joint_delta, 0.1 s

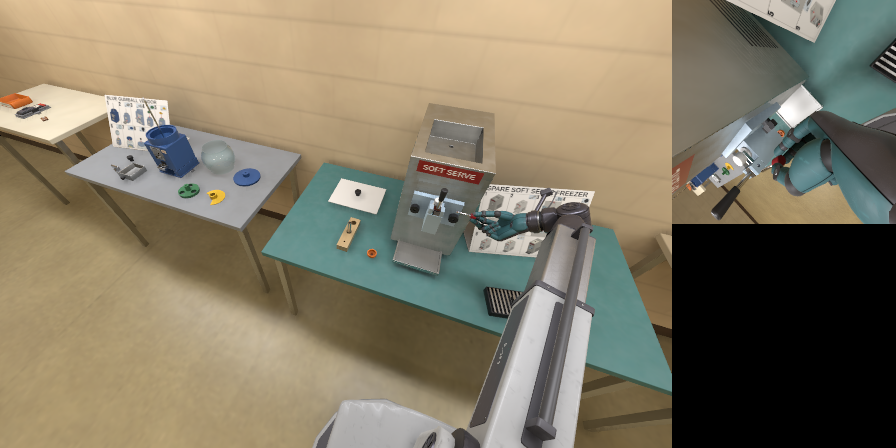R joints 18 87 197 53 -97 68, 727 -10 345, -1 100 0, 20 1 -98, 7, tips 16 37 121, 24 60 122, 7 59 123, -8 28 65, -17 30 57. Torso joints 704. Base. Head 21 48. Camera 27 199 961, 62 24 -75, 36 -93 0

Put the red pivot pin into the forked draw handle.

R484486501497512510493t499513494i499497499m499489495r500500499l501500501 B500500500
